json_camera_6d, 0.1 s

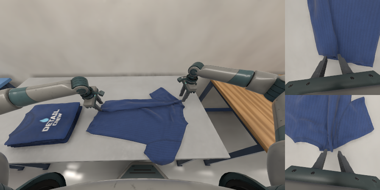R 316 21 754, 0 66 75, -6 -75 66, 45. L -308 81 694, 0 50 87, 6 87 -50, 45. Base. Head 0 48. Camera 1434, 0 -67 -75
{"right": {"position": [0.316, 0.021, 0.754], "rotation": [-0.998, 0.040, -0.041, -0.057, -0.746, 0.664], "gripper": 0.045}, "left": {"position": [-0.308, 0.081, 0.694], "rotation": [0.998, -0.048, 0.032, 0.057, 0.867, -0.495], "gripper": 0.045}, "base": [0.000, 0.000, 0.000], "head": [-0.001, 0.838]}

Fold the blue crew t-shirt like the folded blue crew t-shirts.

{"right": {"position": [0.297, -0.024, 0.755], "rotation": [-0.982, 0.137, -0.128, -0.187, -0.733, 0.654], "gripper": 0.045}, "left": {"position": [-0.306, 0.054, 0.683], "rotation": [0.999, -0.038, 0.030, 0.049, 0.820, -0.570], "gripper": 0.045}, "base": [0.000, 0.000, 0.000], "head": [-0.001, 0.835]}
